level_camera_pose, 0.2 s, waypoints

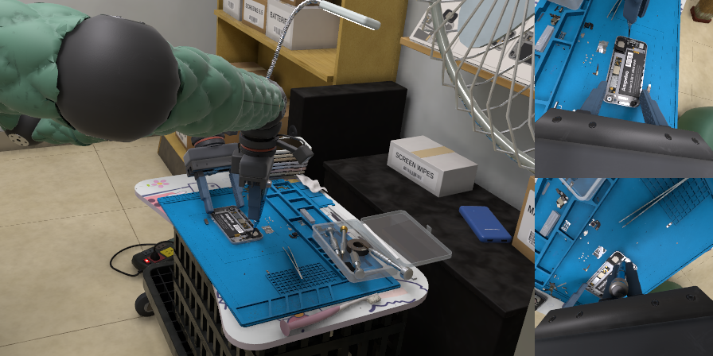R 10 550 1011, 0 100 0, -14 0 -99, 10. L -50 594 1111, 30 74 -60, -89 0 -45, 57. Base. Camera 618, 3 43 90, 100 -6 0
R503638503500600500486500401010 L487648528530574440411500455057 B500500500

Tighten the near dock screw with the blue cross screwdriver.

R503638502501600500455501411000 L487649528530574440411500455057
